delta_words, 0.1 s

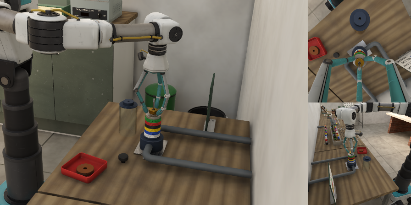R 29 585 1224, 0 100 0, 98 0 20, 35, tips 0 -24 200, 20 12 199, -21 12 200. Base. Camera 739, 2 41 91, 100 -5 0

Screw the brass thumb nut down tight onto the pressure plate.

R right 0 ccw 1 close 1t500500500i500500500m500500500 B500500500
